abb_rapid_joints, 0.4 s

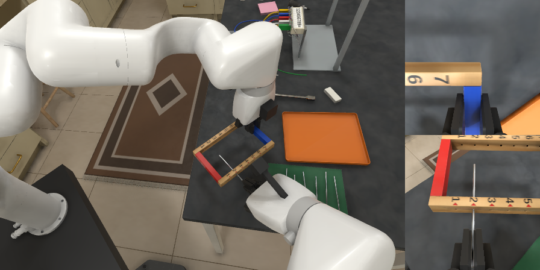R joints 123 -52 -102 129 0 23 -79, 529 -61 893, 3 78 -62, 100 -4 0, 2. L joints 29 42 -7 70 5 69 108, 660 65 889, 0 0 -100, 100 -6 0, 13. Camera 357 -184 1442, 27 48 -84, 76 -64 -12
T_ROB_R: MoveAbsJ [123.4,-51.8,-101.6,128.9,-0.1,23.2,-79.1], vmax, fine, tool0;
T_ROB_R: g_MoveTo 1.7;
T_ROB_L: MoveAbsJ [28.6,41.8,-7.2,70.2,5.0,68.5,107.7], vmax, fine, tool0;
T_ROB_L: g_MoveTo 13.2;

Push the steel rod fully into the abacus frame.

T_ROB_R: MoveAbsJ [121.8,-55.8,-101.8,129.9,-0.4,21.8,-81.9], vmax, fine, tool0;
T_ROB_R: g_MoveTo 12.8;
T_ROB_L: MoveAbsJ [28.5,41.9,-7.1,69.8,5.0,68.9,107.7], vmax, fine, tool0;
T_ROB_L: g_MoveTo 0.0;
